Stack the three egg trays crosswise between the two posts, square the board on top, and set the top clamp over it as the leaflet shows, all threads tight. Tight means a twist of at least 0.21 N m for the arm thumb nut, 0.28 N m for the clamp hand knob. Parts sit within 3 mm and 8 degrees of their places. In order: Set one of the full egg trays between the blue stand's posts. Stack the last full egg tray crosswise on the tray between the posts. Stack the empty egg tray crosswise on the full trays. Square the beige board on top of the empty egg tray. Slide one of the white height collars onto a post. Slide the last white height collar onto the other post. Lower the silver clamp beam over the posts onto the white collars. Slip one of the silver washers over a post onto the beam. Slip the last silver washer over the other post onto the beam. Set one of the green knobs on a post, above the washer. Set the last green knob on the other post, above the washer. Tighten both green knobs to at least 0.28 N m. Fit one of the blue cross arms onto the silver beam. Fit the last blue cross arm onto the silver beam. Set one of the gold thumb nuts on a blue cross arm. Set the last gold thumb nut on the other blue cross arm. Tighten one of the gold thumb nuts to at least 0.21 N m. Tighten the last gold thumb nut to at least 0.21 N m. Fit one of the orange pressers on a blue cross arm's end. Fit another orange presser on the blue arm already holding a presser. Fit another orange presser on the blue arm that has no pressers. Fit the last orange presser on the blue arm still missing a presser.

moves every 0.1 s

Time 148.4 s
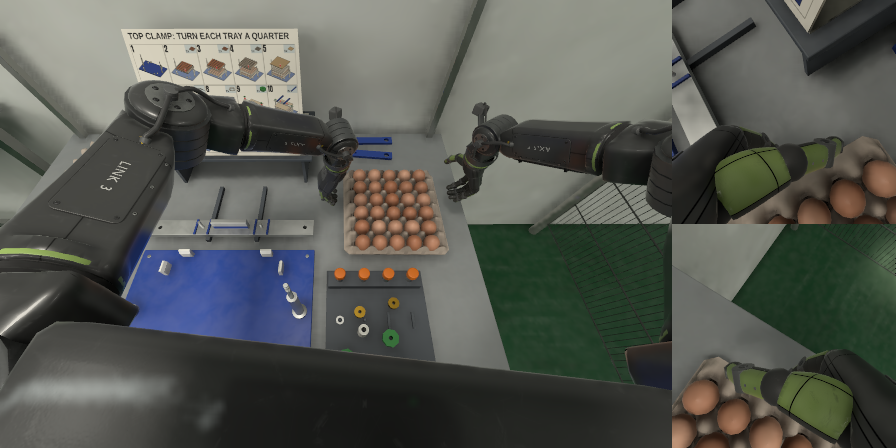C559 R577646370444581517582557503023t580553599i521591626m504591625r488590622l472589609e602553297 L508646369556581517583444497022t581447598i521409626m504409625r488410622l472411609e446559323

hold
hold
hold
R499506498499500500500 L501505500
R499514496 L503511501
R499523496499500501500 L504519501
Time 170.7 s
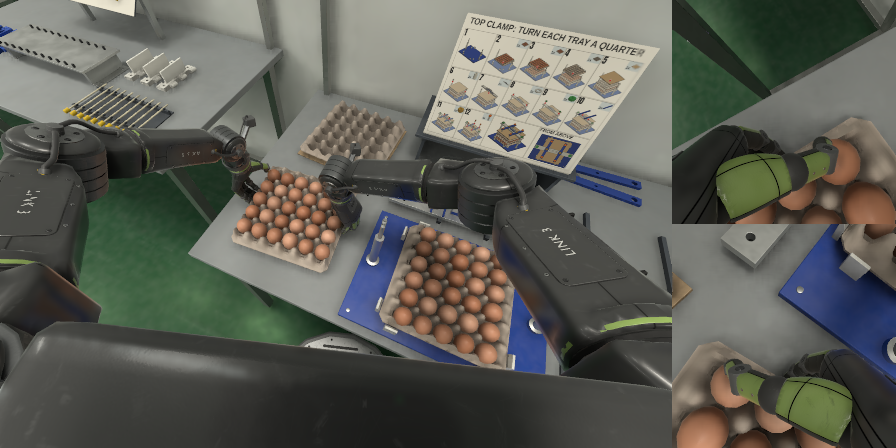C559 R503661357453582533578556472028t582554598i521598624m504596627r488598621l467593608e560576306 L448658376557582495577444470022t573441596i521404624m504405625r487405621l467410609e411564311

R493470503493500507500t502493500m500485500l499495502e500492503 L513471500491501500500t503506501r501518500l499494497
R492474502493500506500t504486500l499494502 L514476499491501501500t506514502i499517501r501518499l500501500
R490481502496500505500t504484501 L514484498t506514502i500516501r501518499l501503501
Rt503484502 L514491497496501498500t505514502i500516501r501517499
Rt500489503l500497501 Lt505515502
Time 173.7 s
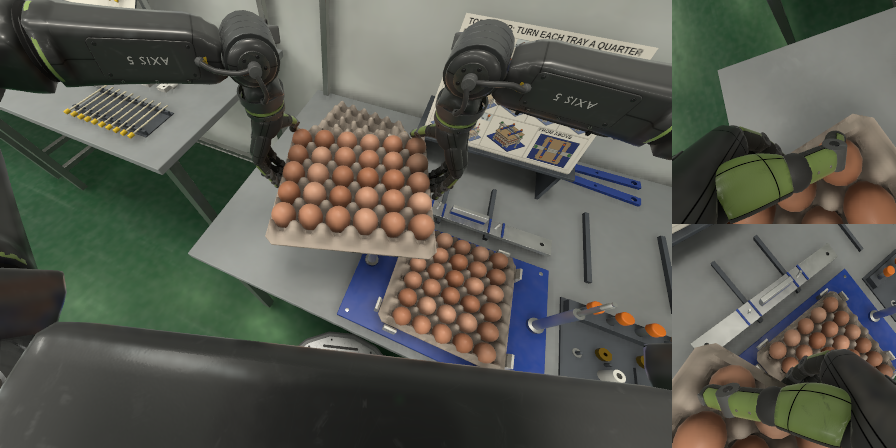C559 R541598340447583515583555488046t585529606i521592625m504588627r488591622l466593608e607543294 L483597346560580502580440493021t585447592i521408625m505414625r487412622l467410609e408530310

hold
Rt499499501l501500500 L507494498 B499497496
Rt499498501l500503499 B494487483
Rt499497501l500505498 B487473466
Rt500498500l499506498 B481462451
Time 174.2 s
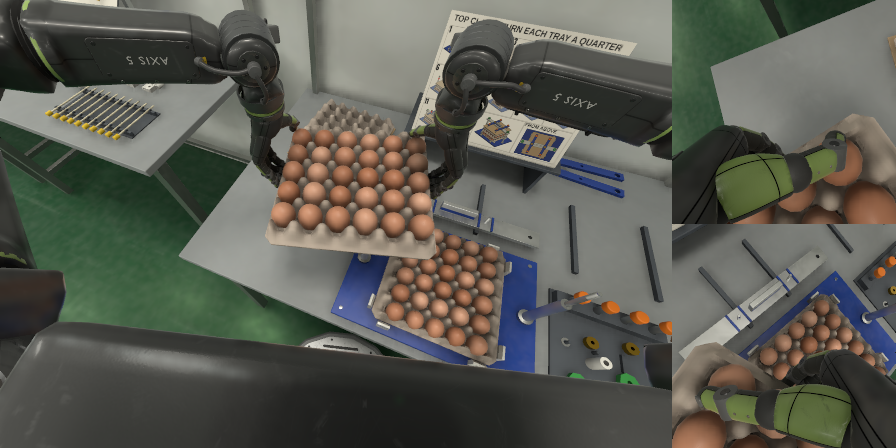C560 R542598339448584514583554488048t585527606i521592625m504588627r488591622l467592608e610543292 L485597345561579502579439493021t585447592i521408625m505414625r487412622l467409609e412530308

Rt502498498l500500499 B476454440
Rl500497501 B474450436
B475450437
Rl500497501 B478457445
Rl500497501 B483467457
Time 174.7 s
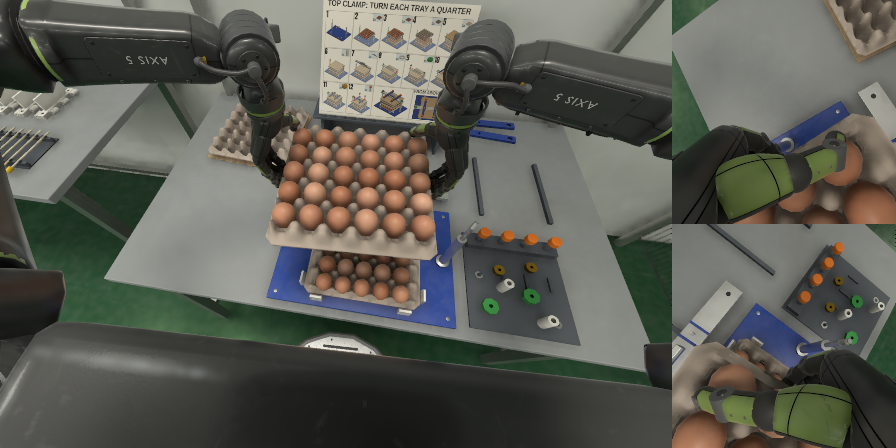C559 R540598340446583514583555489050t587525604i521592625m504588627r488591622l467591608e604543294 L483596346560580502580440492021t585447592i521408625m505414625r487412622l467410609e405530310

Rl500496501 B490481474
Rl501494502
Rl501494502
Rl501494502
Rl500494502
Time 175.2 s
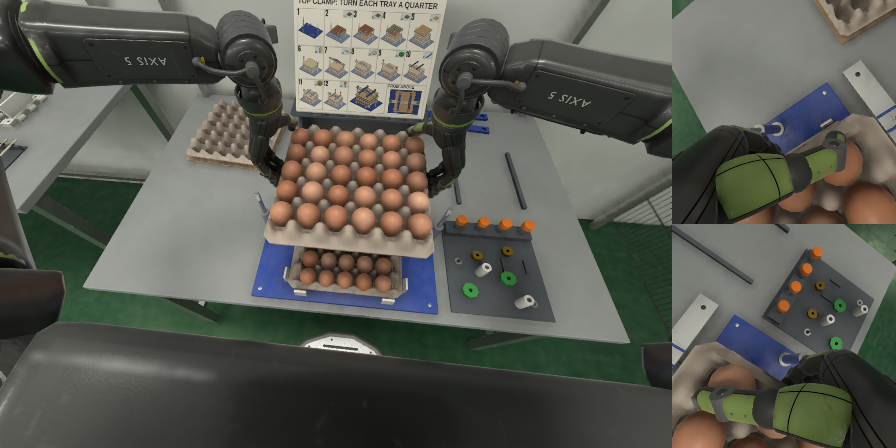C559 R540598340447584514583554489050t587525604i521591625m504588627r488591622l467589609e607543294 L483597346561579502579439493021t585447592i521408625m505414625r487412622l467410609e408530310

hold
hold
Rl500495501
Rl500497501
Rl500499500
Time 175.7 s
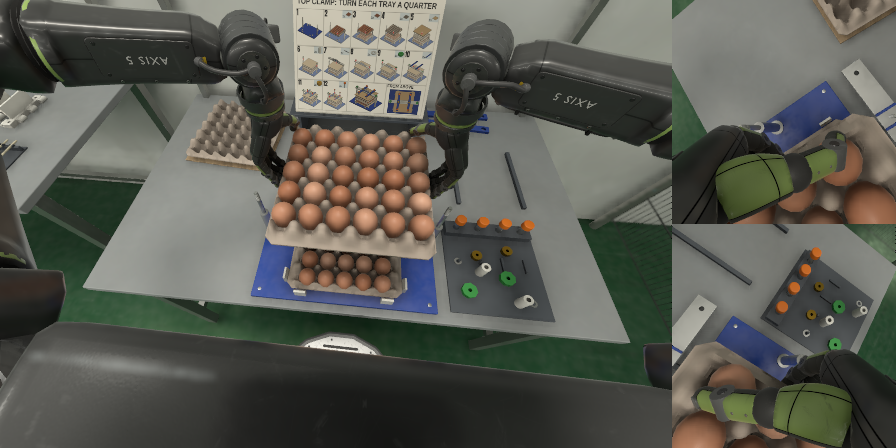C559 R541598340447584514583555489050t587525604i521591625m504588627r488591622l467589609e606543294 L483597346560580502580440492021t585447592i521408625m505414625r487412622l467410609e407530310

R491494499l501498500
R492495498l501501500 L506496498
R493500498l500506498 L507500497
R493506498l499506498 L508507497
R493514499l498506497 L507515498
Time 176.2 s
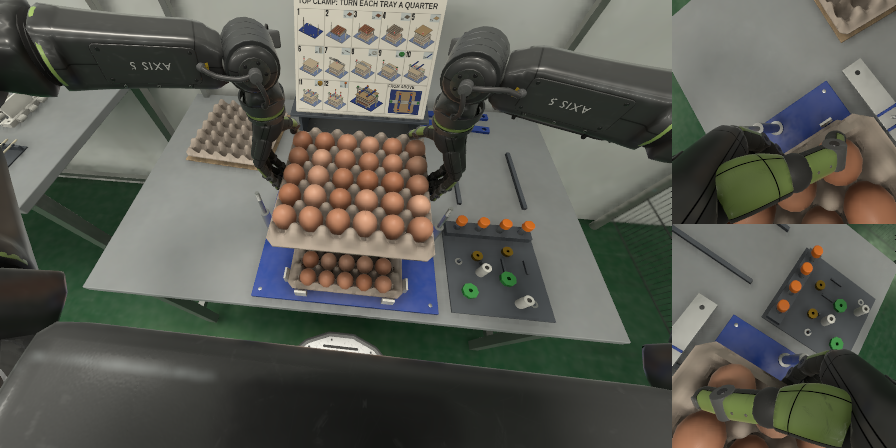C559 R541600340447584514583554489050t587525604i521591625m504588627r488591622l468593608e607545294 L483599346561580502579440493021t585447592i521408625m505414625r487412622l467410609e408531311

R492522499l499498500 L506522499
R491530499l500496502 L505530499
R491536499l500497501 L505537498
R491540499 L506541498499498498500
R491541499501499502500l501496501 L506542498e511520508
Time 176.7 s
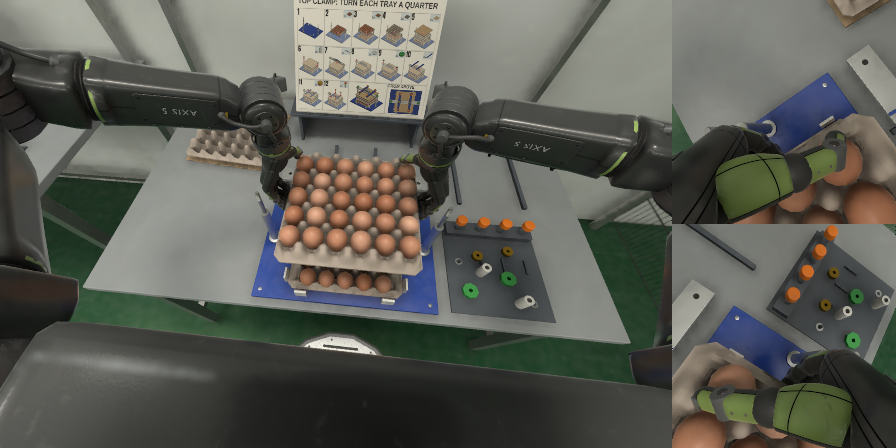C559 R540620340447584514583554489050t587525604i521591625m504588627r488591622l467591609e606554294 L483619346561579502579439493021t585447592i521408625m505414625r487412622l467410609e409541313

R490540499l501495501 L506540498
R491537499501500501500l501494502 L506537498500498499500
R491529499 L507530498
R491522499l501494502 L507523498
R491514499l500494502 L508514499
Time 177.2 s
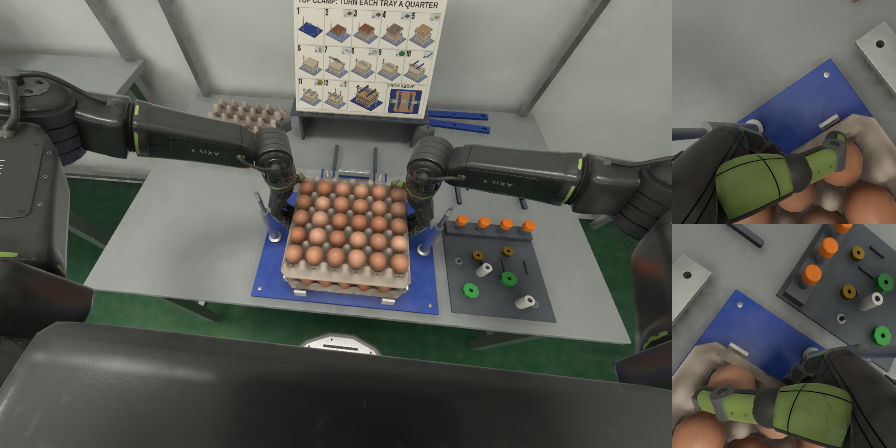C559 R540640340447584514583554490049t587525604i521591625m504588627r488590622l467589609e603564295 L482640346561579503579440493021t585447592i521408626m505414625r487412622l467410609e412551315

R491507499 L508507499
R492499500l500496501 L508500499
Rl500497501
Rl500499500
R491494499l500499500
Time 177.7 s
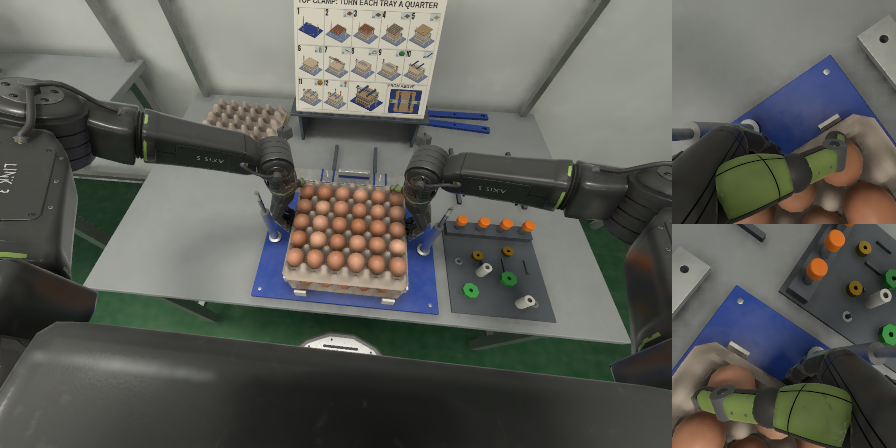C559 R540644340447584514584554490049t587525604i521591625m504587627r488590622l467589609e602566295 L482643346561579503579440493021t585448592i521408626m505415625r487412622l467410609e413553315

R492495499l500504499 L509495499
R493498500501500502500l499506498 L510498500
R494501501l499506498 L510501500
R493504501l499505498 L509504500
R492504500l500498501 L508504499
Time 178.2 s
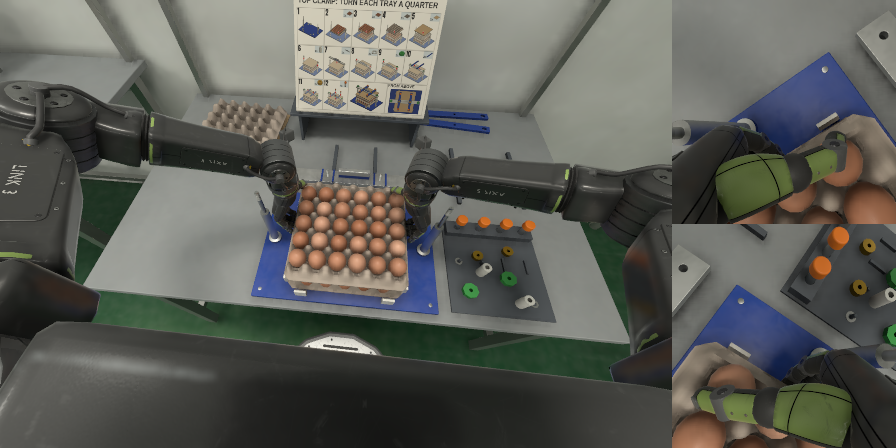C559 R541647341447584515583554490049t587525604i521591625m504587627r488590622l467594607e602568294 L483646346561580503580440493021t585448592i521409626m505415625r487412622l467410609e414554316

R491503499500500502500l500495502 L508504498
R492502499501500501500 L507502498500499500500
R495501498502500498500e493498505 L503502498502498505500r500496500l500504501
R499500497503501494500m500496500 L500500498503497509500r500492499l500504501
R503498496503501492500i499495500 L496497498504497511500i500499500r500488499l500504501
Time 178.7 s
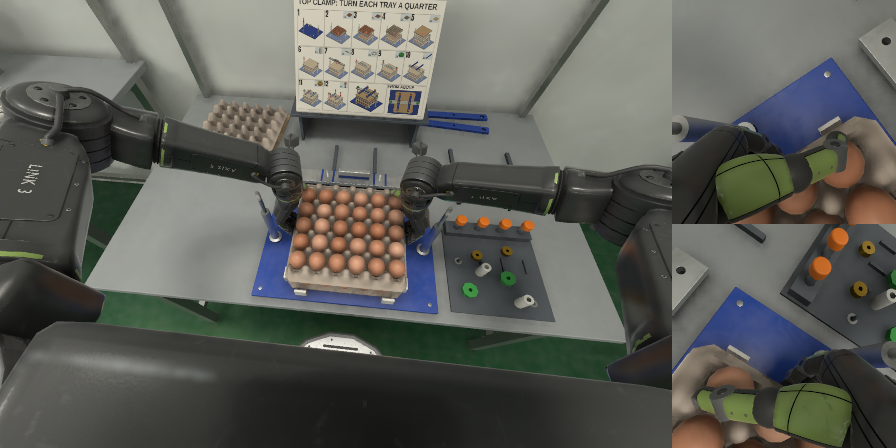C559 R541650341452586517586550491045t587524604i521586625m504583626r488586622l467589609e600568296 L482648347554584508584447491018t586448592i521412626m505417625r487411622l467412609e418555318

R505493494503501492500t499500501m500499500 L492492496505497511500m500506499r500489499
R503486492t498500501i500498500r500498500 L492485494503498507500t497498502i500501500r500492499
R500483492t499497500i500498500r500499500l501500500 L496481494t497500502r500504500
R500490495 L498487496r500508501
Rr500499500
